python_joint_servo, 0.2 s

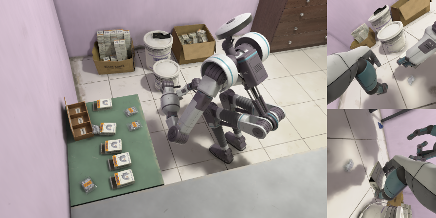R joints 51 28 -52 108 3 -38 -31, 631 29 213, 63 -11 -77, 18 98 0, 62, tips 22 19 153, 29 101 155, 5 102 154. L joints 42 41 -22 124 28 -64 14, 622 193 331, 0 -1 -100, -91 42 0, 44, tips 19 -14 150, 21 -102 151, 8 -54 93. Torso joints 83. Base. Camera -554 1412 2036, 47 -48 -74, -69 -72 3
right.servo_j([0.890, 0.482, -0.900, 1.882, 0.045, -0.670, -0.543])
right.gripper.move(0.062)
right.move_thumb(0.022, 0.019, 0.153)
right.move_index(0.029, 0.101, 0.155)
right.move_middle(0.005, 0.102, 0.154)
left.servo_j([0.741, 0.710, -0.380, 2.171, 0.486, -1.116, 0.243])
left.gripper.move(0.044)
left.move_thumb(0.019, -0.014, 0.150)
left.move_index(0.021, -0.102, 0.151)
left.move_middle(0.008, -0.054, 0.093)
torso.move(0.083)
base.move(0.000, 0.000, 0.000)

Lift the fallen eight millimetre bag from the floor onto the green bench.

right.servo_j([0.869, 0.594, -0.872, 1.969, 0.096, -0.662, -0.535])
right.gripper.move(0.047)
right.move_thumb(0.022, 0.031, 0.152)
right.move_index(0.030, 0.094, 0.154)
right.move_middle(0.006, 0.097, 0.154)
left.servo_j([0.685, 0.591, -0.398, 2.101, 0.282, -1.082, 0.331])
left.move_index(0.021, -0.103, 0.151)
